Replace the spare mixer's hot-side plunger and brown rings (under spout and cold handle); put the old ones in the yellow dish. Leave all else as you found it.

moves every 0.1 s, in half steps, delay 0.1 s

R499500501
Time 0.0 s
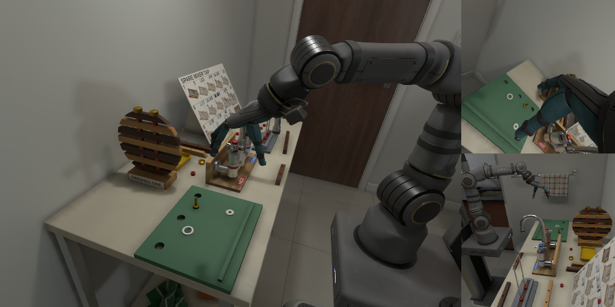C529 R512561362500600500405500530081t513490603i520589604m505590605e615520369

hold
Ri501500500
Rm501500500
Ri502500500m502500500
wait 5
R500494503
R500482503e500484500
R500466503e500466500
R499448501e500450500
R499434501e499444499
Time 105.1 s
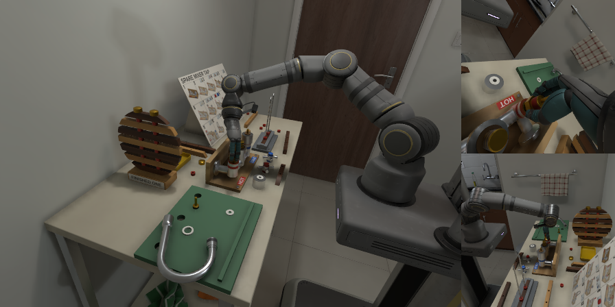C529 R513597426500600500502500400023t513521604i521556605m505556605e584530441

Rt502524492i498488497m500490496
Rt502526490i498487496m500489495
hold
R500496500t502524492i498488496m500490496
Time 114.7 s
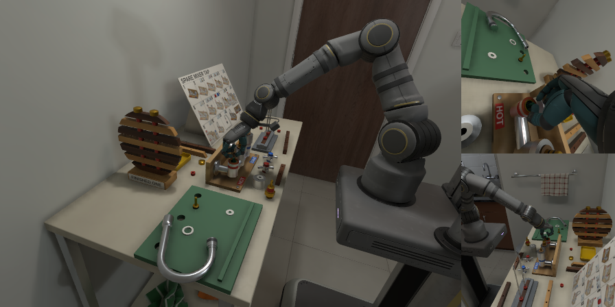C529 R512601426500600500409500459004t514527590i515551591m505536562e599510431

R500512500
hold
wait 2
Rt500505500i500496500
hold
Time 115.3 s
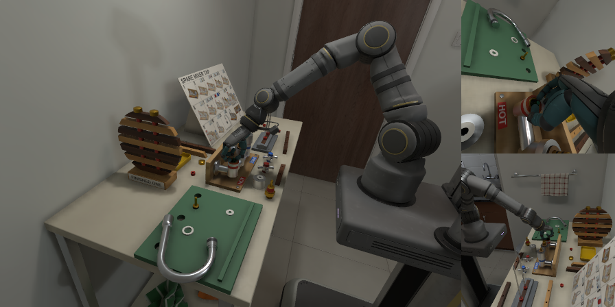C529 R512603426500600500409500459005t514527590i515552591m505537562e598510432

Ri500496500
Rt500503500i500495500
Rt500498500i500499500
Rt501500499i501498499m500500498
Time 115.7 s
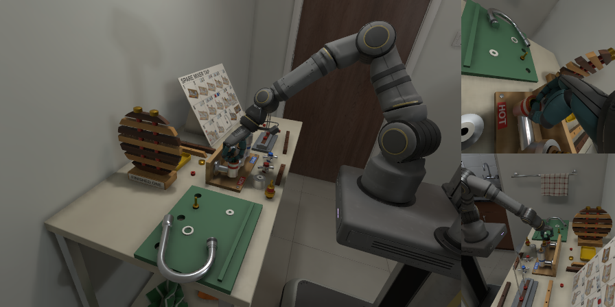C529 R512603426500600500409500459000t514531590i515548592m505536562e598510432

R500494500t501501498m500500497
R500486500t500504499i500498499
R500476500t500503499m500500497
R501472501i500498499
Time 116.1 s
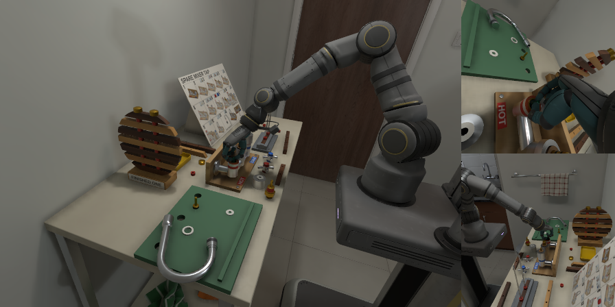C529 R512602426500600500409500459000t515531590i516547591m505537560e598510431

R500470503m500500498
R500470503
R500474500
hold
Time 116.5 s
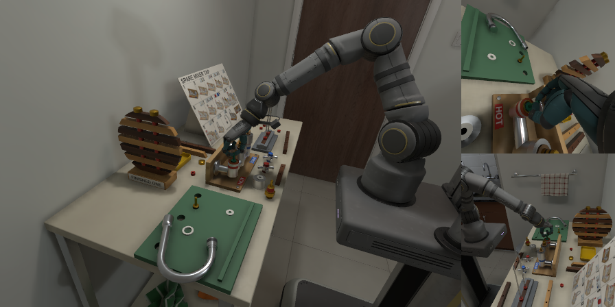C529 R512597426500600500409500459000t515531590i516547591m505537557e600508429

hold
hold
hold
R497466503
R489438509500502500500
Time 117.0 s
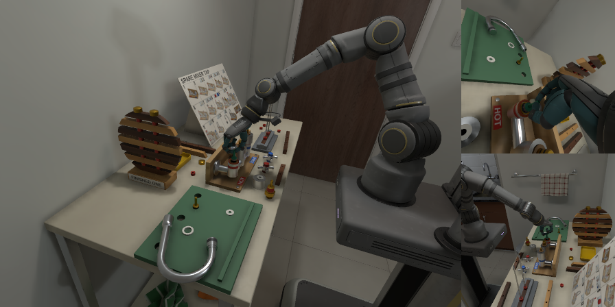C529 R512595426500600500409500459000t515531590i516547591m505537557e601507428

R460438529500518500500
R430462550500536500500
R402488568500550500500
R390504575500556500500
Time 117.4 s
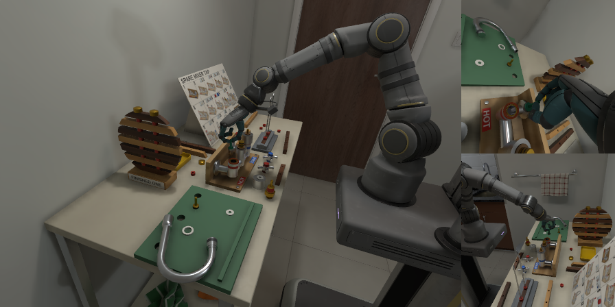C529 R508587430500600500406500466000t515531590i516547591m505537557e599506425

R386512580501558501500
R385516581501558501500
R386520580501562501500
R389528577501564501500
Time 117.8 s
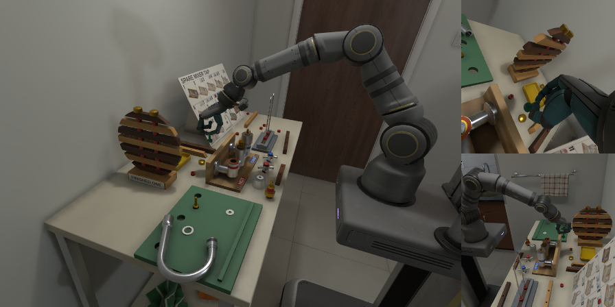C529 R487588444501600499400501501000t515531590i516547591m505537557e581516424

R402548568503554503500
R419570556503538503500
R446586538503522503500
R470586521
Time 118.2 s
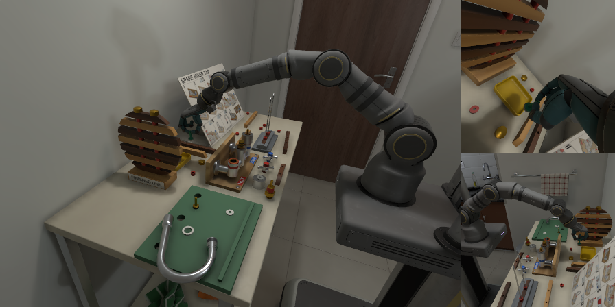C529 R472596454500600499404501529000t515531590i516547591m505537557e567532422

R489562509
R497534503
hold
hold
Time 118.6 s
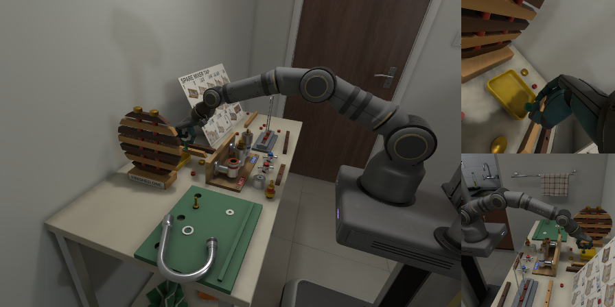C529 R469606456500600500405500532000t515531590i516547591m505537557e565537423

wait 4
R501498501
hold
hold
R499520501500498500500
R496540502500498497500
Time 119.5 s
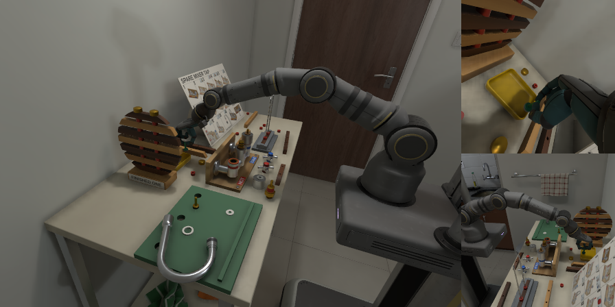C529 R469606456499600500405500532000t515531590i516547591m505537557e565537423

R496552502
R497550500
R500534500
R500518500
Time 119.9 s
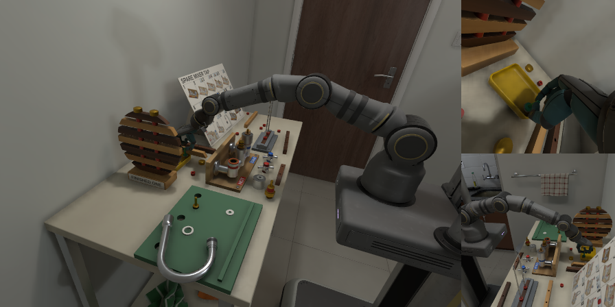C529 R468613456501600500405501531000t515531590i516547591m505537557e563542423

hold
hold
hold
Rt500501500
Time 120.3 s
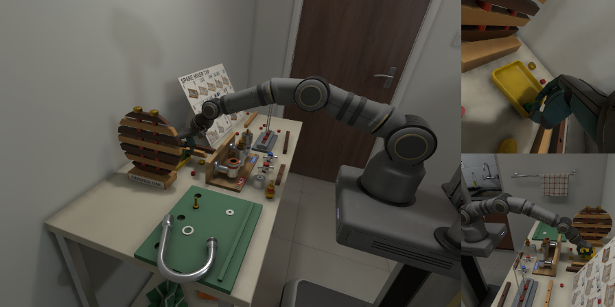C529 R468615456501600500405501531000t515531590i516547591m505537557e563543423

Rt500501500i500499500
Rt500499500i500501500
Rt500498500i500502500
Rt500497500i500503500
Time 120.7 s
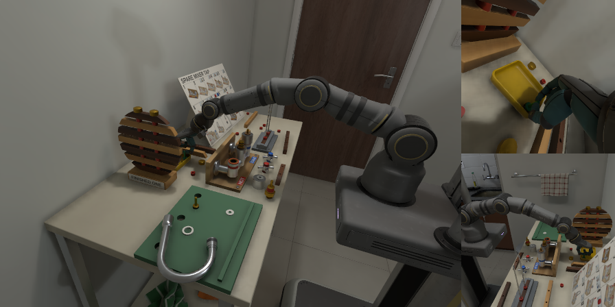C529 R468615456501600500405501531000t514530590i515548592m505537557e563543423

Rt500497500i500503500
Rt500492501i499509500m500500502
Rt499489500i498511500m500500504
Rm500500504
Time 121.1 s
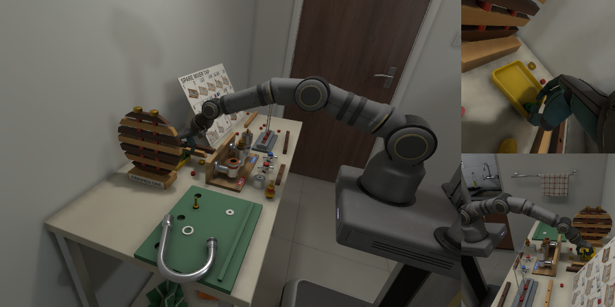C529 R468615456501600500405501531008t514525591i515554592m505536558e563543423

Ri499505500m500500503
hold
Rm500500501
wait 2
R500478500
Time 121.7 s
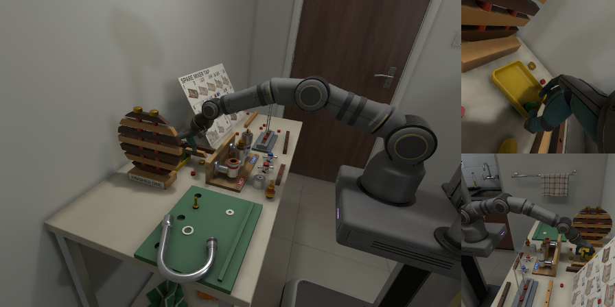C529 R468615456501600500405501531019t513517590i514562592m505536562e563543423

R500444500
R506408500
R517382496
R541380491496508504500
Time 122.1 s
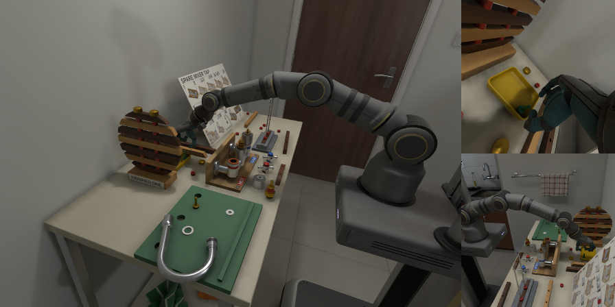C529 R469606456501600500405501531019t513517590i514562592m505536562e564540423

R570392486486524509500
R600420480478538515500
R625448473471548520500
R639468470470552521500
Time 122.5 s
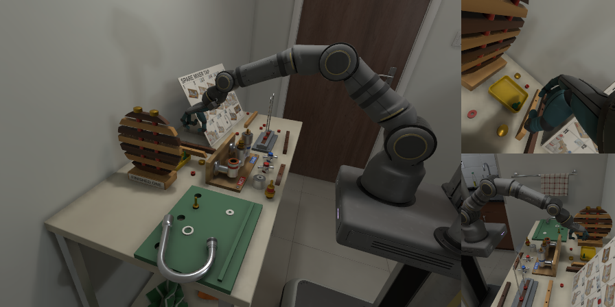C529 R480590453494600493410498543019t513517590i514562592m505536562e573521420

R646480468470554521500
R647484467470554521500
R649486465470552521500
R632496469474546517500
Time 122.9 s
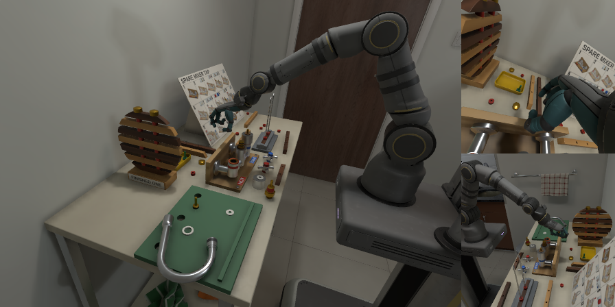C529 R505585447475595479430497571019t513517590i514562592m505536562e597501410

R600514477481536512500
R563526487486524506500
R531526496
hold
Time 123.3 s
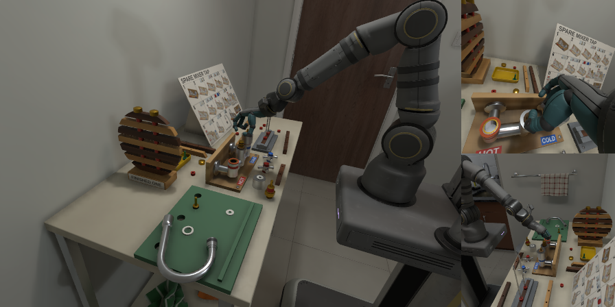C529 R518587444466591476442500582019t513517590i514562592m505536562e605498407

R503508500
hold
hold
hold
hold
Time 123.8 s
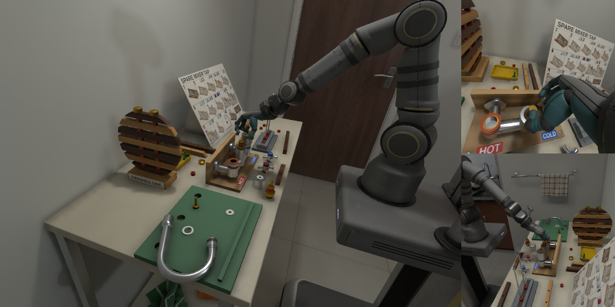C529 R518589444466591475443501582019t513517590i514562592m505536562e606498407

hold
hold
R499502501
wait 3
R499528501501500501500
R499552501
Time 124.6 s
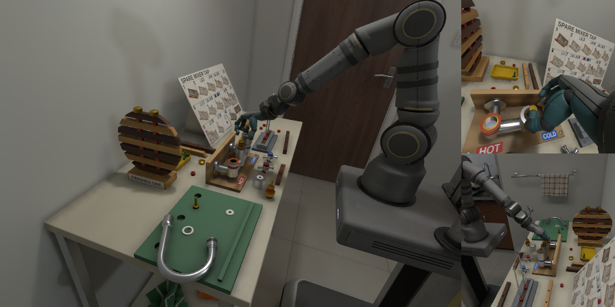C529 R518589444466591476443501582019t513517590i514562592m505536562e605498408

R499562501
R500552500
R500534500
R500518500499500501500
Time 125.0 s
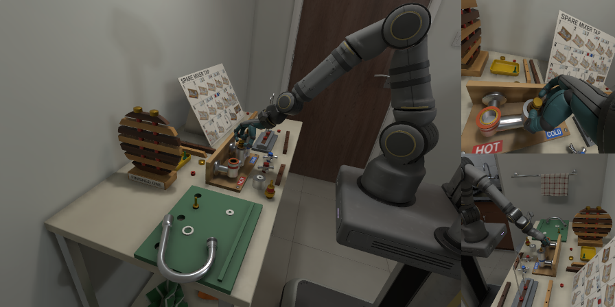C529 R518597444466591476443500582019t513517590i514562592m505536562e602500414

R500506500
hold
hold
hold
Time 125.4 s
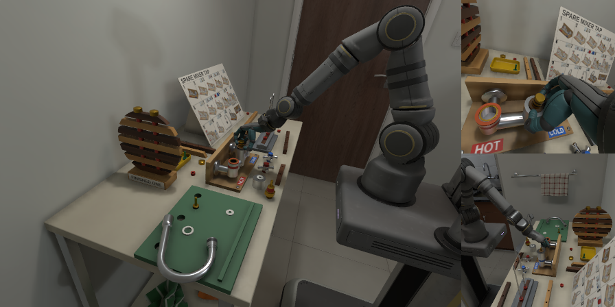C529 R518599444465590476443500582019t513517590i514562592m505536562e602501416

Rt501505500i501495500
hold
Ri501495500
Ri500495500
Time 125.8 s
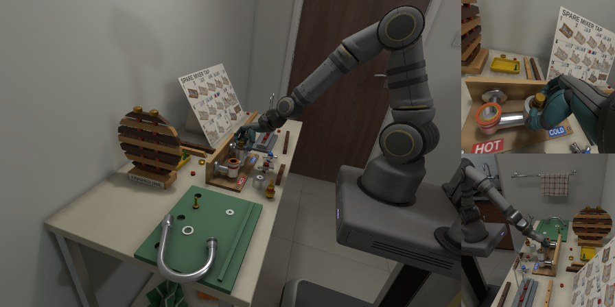C529 R518600444465590476443500582014t514521590i515557592m505536562e602501416

Rt500499500i500498499
Rt500502499i500496498m500500498
Rt500504498i501496497m500500497
Rt500503499i500498499
R499494501t500505498i501495499m500500497
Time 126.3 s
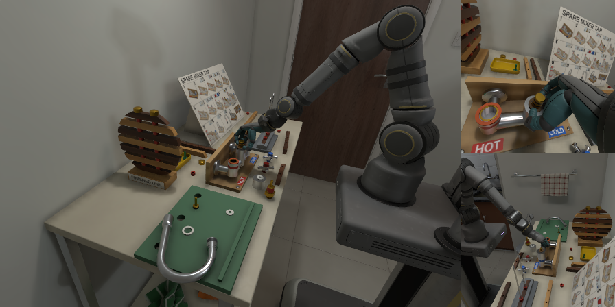C529 R518599444465590476443500582013t514520591i514556591m505536560e602501416

R499484501
R499474501t500505498i501494498m500500497
R500468500t500503499i500495499
R500466500t500502499i500497499m500500498
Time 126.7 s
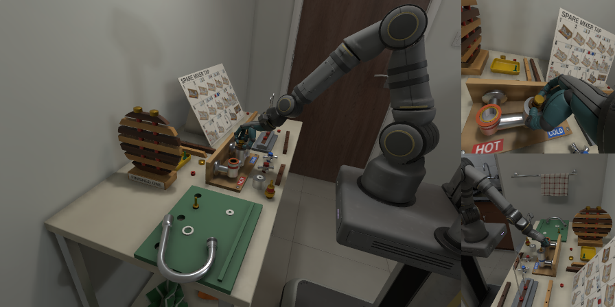C529 R518597444465590476443500582013t514521591i515556592m505536557e603500413

R499468501m500501499
R499474501
Rm500500501
R500492500
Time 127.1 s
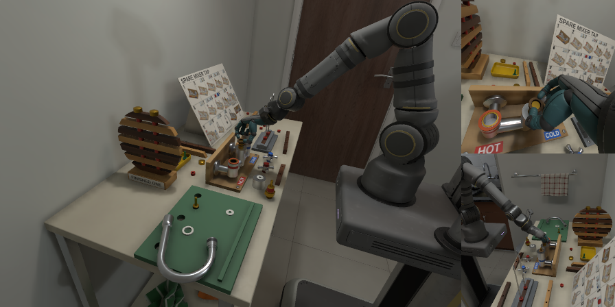C529 R518592444465590476443500582013t514521591i514556592m505537555e605499411

hold
hold
hold
R497468503
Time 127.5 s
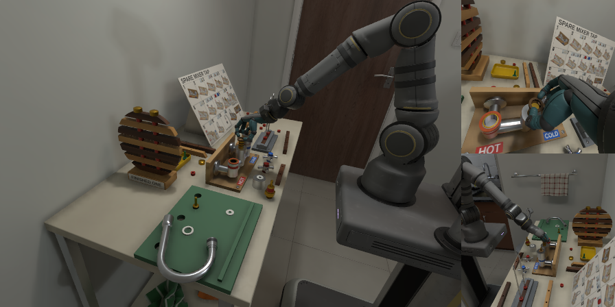C529 R518591444465590476443500582013t514521591i514556592m505537556e605499410

R486438503
R451436509
R411458514500498500500
R379488519
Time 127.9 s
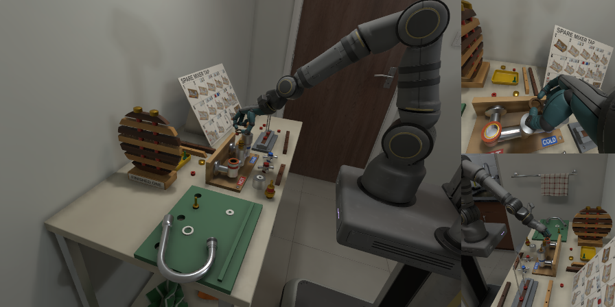C529 R512583444465590475443500582013t514521591i514556592m505537556e603498406

R365504523501498499500
R361512522i501496498
R361516522t500503499i501495498e389568509
R362520520501498501500m500500499
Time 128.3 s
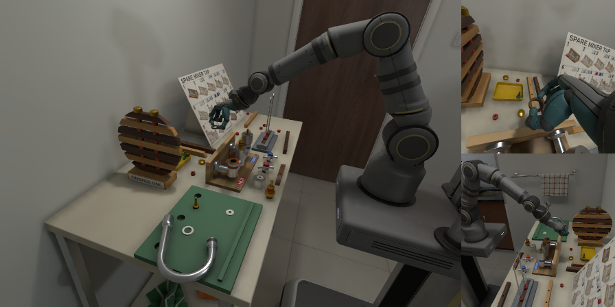C529 R490584448466591475442501581013t514521591i514556592m505537556e586507409

R363528519t500504498i501494498m500500498
R372546518t500505498
R383568518i501494497m500500498
R406594514m500501498
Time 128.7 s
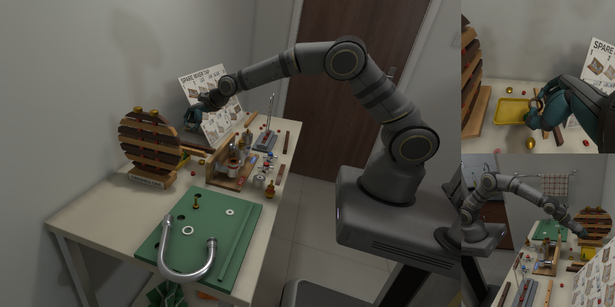C529 R471589450467591475441500581013t514521591i515556592m505537555e573518411

R430612511499500501500
R458614507
R480600506
R493568505
